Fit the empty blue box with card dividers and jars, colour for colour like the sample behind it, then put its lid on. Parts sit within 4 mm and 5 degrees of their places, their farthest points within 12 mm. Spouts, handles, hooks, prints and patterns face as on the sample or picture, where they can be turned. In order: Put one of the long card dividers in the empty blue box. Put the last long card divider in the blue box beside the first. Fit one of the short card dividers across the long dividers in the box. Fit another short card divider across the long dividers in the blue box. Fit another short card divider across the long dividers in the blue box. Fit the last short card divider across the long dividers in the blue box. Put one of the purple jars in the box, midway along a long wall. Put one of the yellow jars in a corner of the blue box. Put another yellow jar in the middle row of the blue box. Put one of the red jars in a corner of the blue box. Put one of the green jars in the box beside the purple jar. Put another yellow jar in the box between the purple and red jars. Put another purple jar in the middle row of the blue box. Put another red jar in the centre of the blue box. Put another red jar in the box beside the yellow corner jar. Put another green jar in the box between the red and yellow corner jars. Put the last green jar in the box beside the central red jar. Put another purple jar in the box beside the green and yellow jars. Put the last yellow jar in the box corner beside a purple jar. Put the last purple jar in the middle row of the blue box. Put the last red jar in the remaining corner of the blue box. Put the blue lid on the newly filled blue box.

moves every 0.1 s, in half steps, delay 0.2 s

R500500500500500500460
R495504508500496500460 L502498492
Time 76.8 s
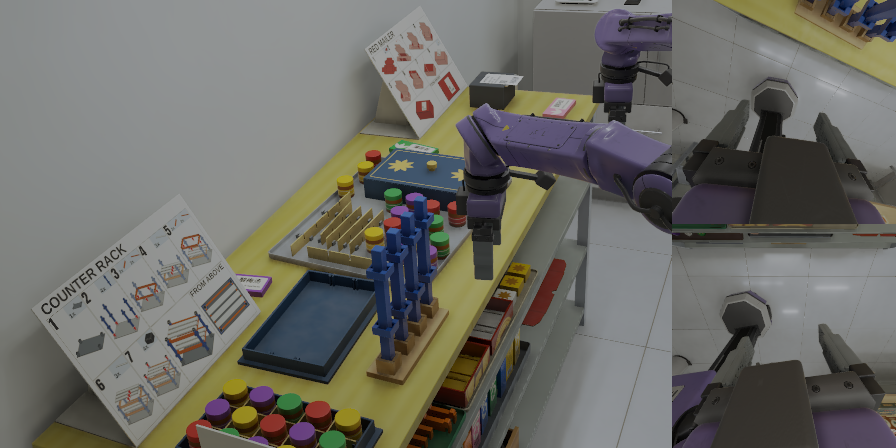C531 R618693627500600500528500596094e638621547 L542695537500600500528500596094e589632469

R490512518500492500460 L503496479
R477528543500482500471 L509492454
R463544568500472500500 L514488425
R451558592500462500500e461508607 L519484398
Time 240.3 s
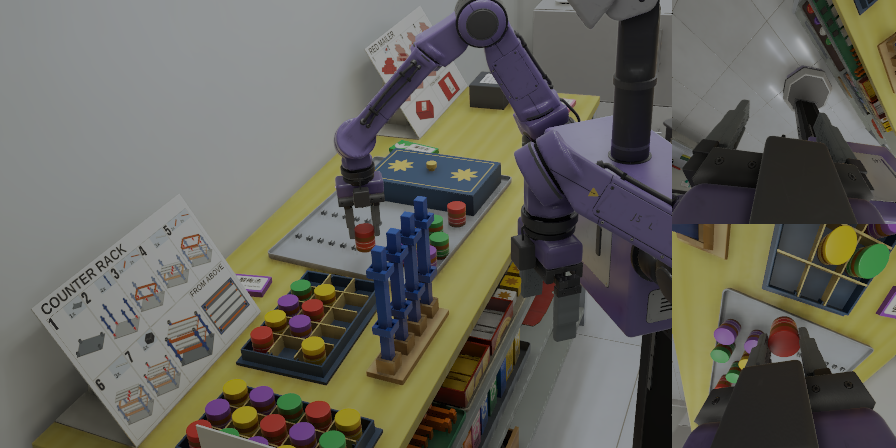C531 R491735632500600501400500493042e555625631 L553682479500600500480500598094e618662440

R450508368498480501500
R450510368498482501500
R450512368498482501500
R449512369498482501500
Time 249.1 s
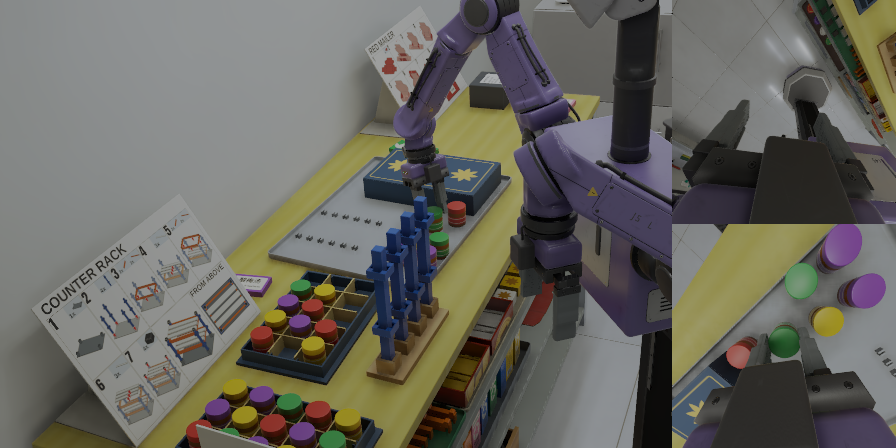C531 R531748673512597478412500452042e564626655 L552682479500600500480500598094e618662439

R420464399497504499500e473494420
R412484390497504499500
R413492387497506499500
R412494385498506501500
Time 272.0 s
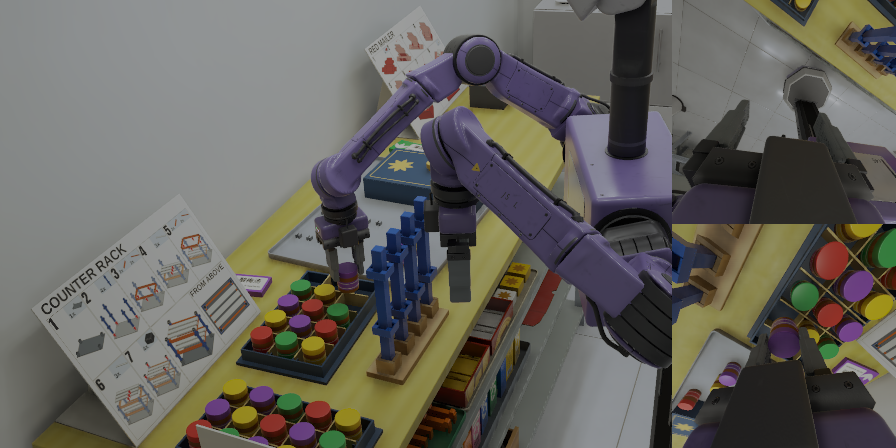C531 R482740604500600500406500466042e550645632 L527682505500600500512500599094e576662446

R499526503499500498500
R499552503
R500568500
R500572500
R500560500
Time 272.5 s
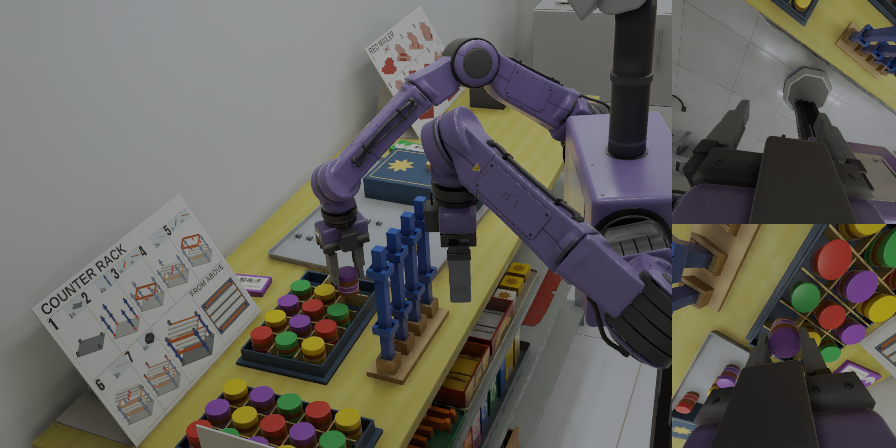C531 R481743604500600500406500466042e549647632 L527682505500600500512500599094e576662446

R500540500
R502524499500502500510
hold
hold
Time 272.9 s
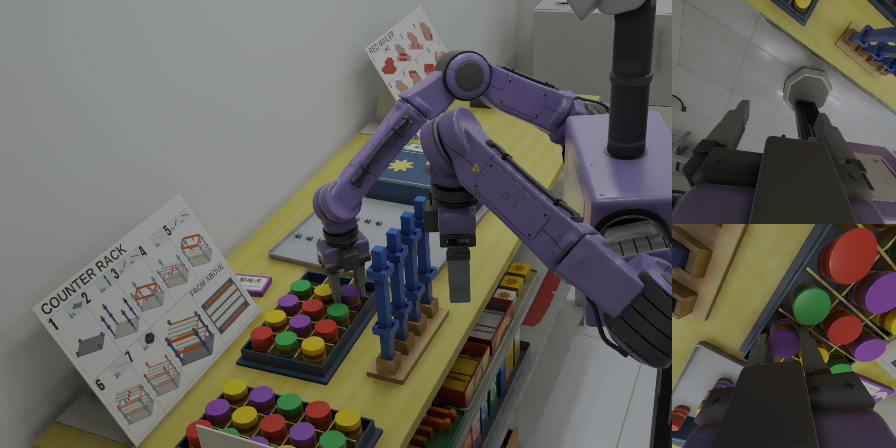C531 R481754604501600500406501466042e545652631 L527682505500600500512500599094e576662446

hold
hold
R501500502
hold
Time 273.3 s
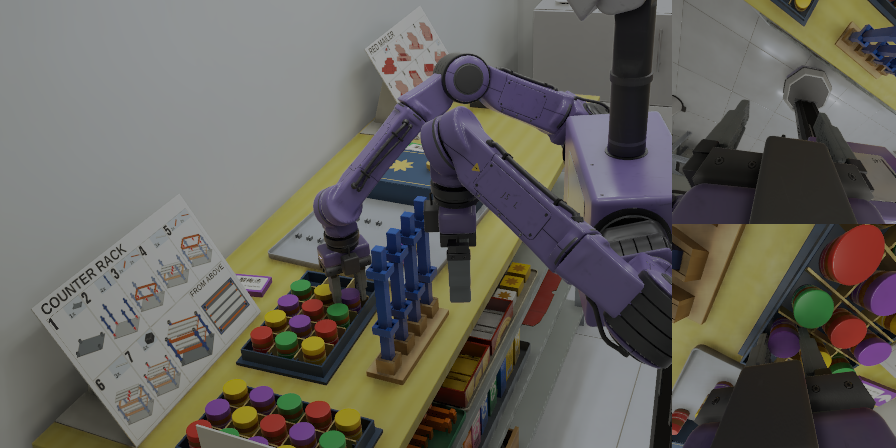C531 R481755604501600500406501467044e545652631 L527682505500600500512500599094e576662446

hold
hold
R500488500
R500472500
R503446505
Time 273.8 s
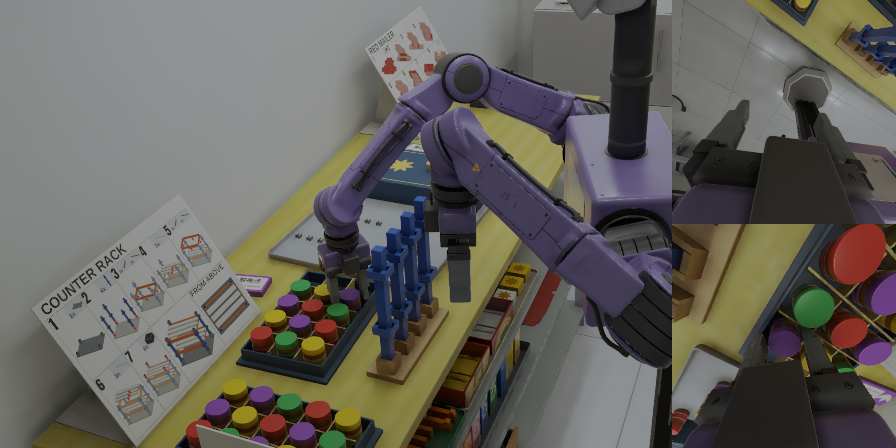C531 R481755604501600500406501467052e545652631 L527682505500600500512500599094e576662446

R510428515500504500511
R527426542500512500500e543440523
R546438573500522500500
R562456598500530500500
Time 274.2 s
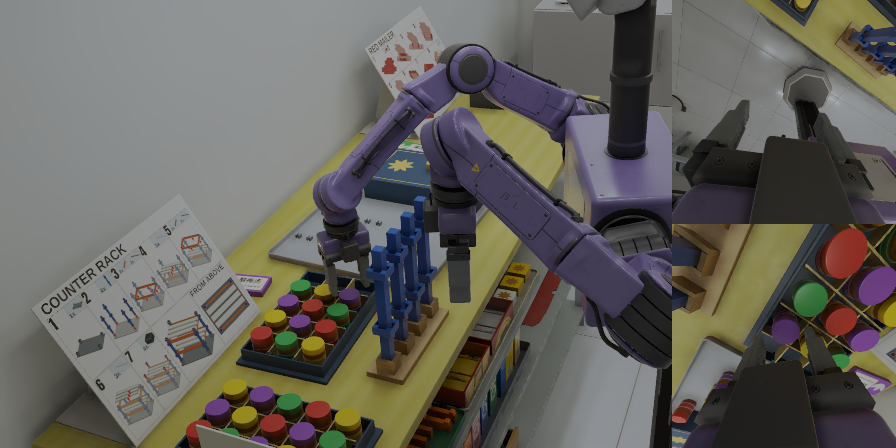C531 R482747606500600500405500468063e547649632 L527682505500600500512500599094e576662446

R569470610500534500500
R572480615500536500500
R573490617499536498500
R573500617499536498500
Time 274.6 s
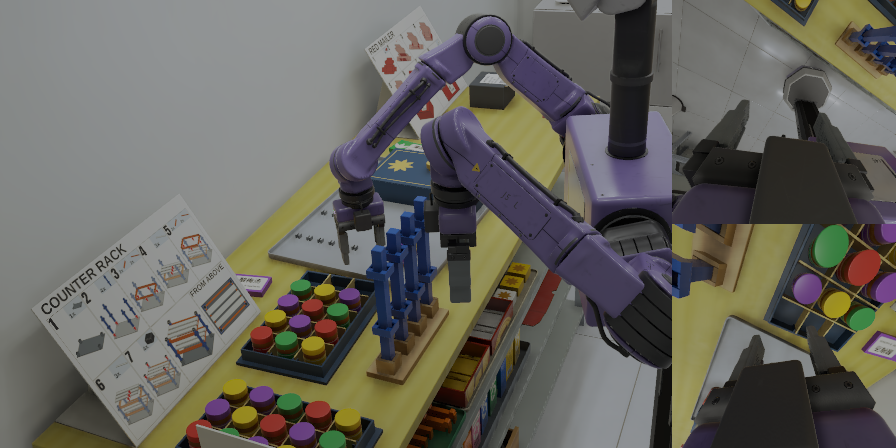C531 R492739621500600500401500483063e557637639 L527682505500600500512500599094e576662446

R573510617501536497500
R573518617502536499500
R571524614502536499500
R569528610502534499500
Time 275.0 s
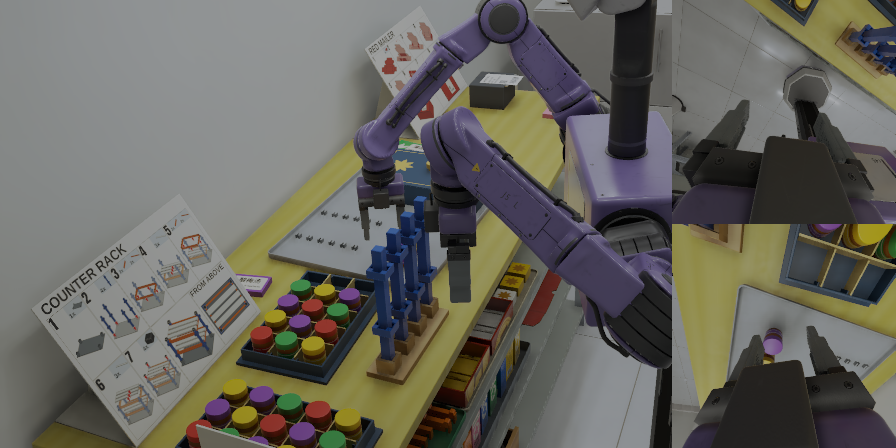C531 R504739640500600499400500504063e567631648 L527682505500600500512500599094e576662446

R563526600502530499500
R550522580502524499500
R535516556500518500500
R520508532
